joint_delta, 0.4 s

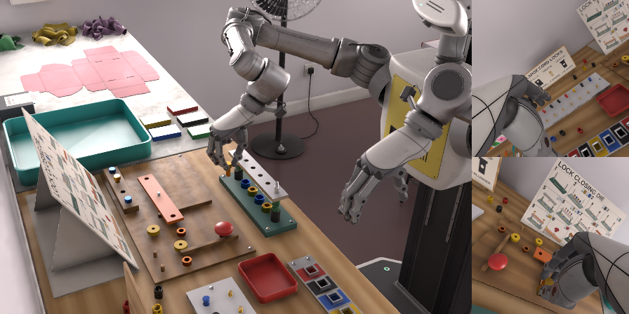R joints 93 59 -71 110 -112 85 -100, 598 -125 146, 1 0 -100, 99 -14 1, 9, tips 16 36 134, 26 59 135, 6 64 135, -11 47 60. L joints 76 93 -38 134 90 -88 63, 518 319 296, 0 0 -100, -100 0 0, 104, tips 9 10 133, 25 -112 135, 7 -113 135, -11 -113 131. Torso joints 571. Base. Camera 1088 926 882, -37 -76 -53, -90 44 0

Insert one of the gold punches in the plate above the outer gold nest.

R546440515576535583623491t500514496i499494498m500492496r500500500 L500500500500499500500500 B500500500
